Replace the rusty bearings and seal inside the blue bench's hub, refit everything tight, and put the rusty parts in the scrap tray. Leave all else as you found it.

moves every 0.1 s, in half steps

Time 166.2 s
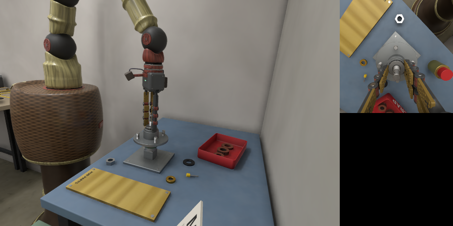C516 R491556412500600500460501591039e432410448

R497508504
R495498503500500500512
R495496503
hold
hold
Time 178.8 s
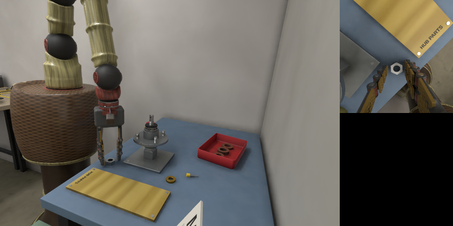C516 R457587401500600500407500462042e426421431

R498510502
Re513502484
hold
R498498502500500500460
R498498502500500500460
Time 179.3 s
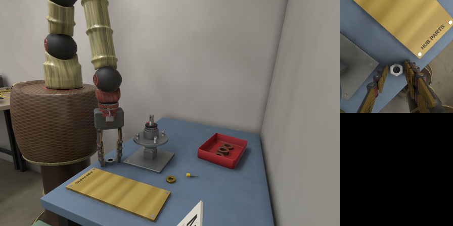C516 R456588401500600500407500462042e428422430

R498496502500500500460
hold
R498496502500500500460
hold
hold
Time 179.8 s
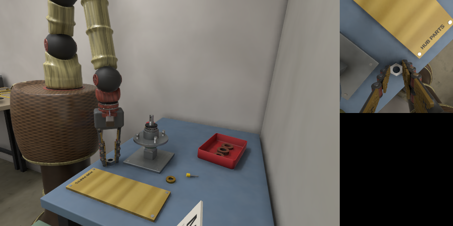C516 R456588401500600500407500462029e428422430

hold
hold
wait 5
R500496502
hold
R498496502
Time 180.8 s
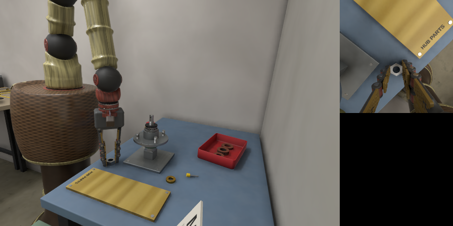C516 R457588401500600500407500462028e428422430

hold
hold
R500468502500498498500
R500436502500494498500
R502408502500490500500
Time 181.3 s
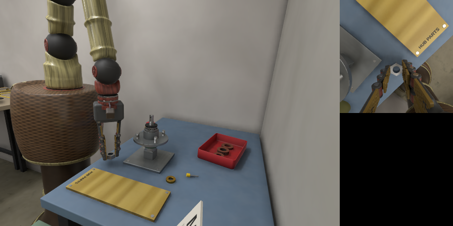C516 R457579401501600500409501459028e424418433

R505396505500484502500
R515388505500480500500
R525388508502478500500
R537394510502476500500
R548400516502474502500
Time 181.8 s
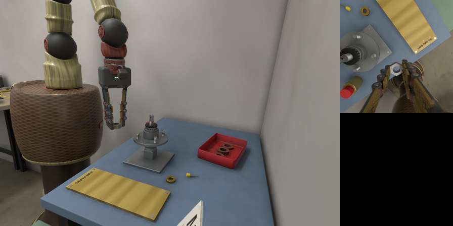C516 R463551403500600500418500442028e414402447

R563414521500474500500
R579430526500476500500
R592456530502478500500
R596478531502482498500
R577500525500486498500
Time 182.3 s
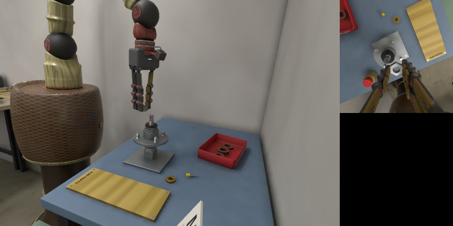C516 R486539410499600500431500427028e419400453

R552510519500490498500
R525506510
hold
hold
hold
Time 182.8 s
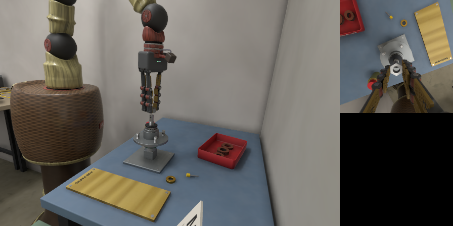C516 R491540412500600500434500425028e423402453

R500514502
R500528502
R498536502
R498534502
R495532503
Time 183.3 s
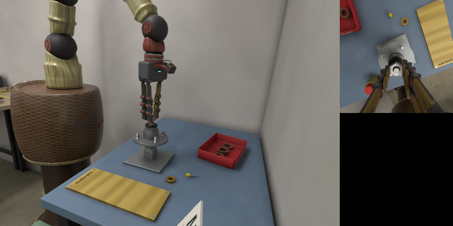C516 R491549412500600501434500425028e427405451

R498522502
R498510502
hold
hold
R498502502498548500500
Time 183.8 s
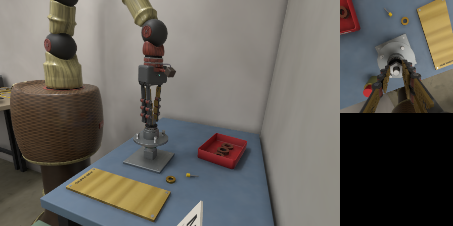C516 R491551412500600500431500428028e428407450

R498502502498594500500
R498502502500614500500
R498502502500616500500
R498502502498616500500
R498502502500614500500
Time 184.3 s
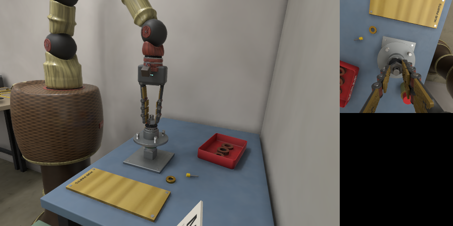C516 R491551412501600500403501523028e428407450

R498502502500616500500
R498502502500616502500
R498502502500616502500
R498502502500616502500
R498502502500616500500
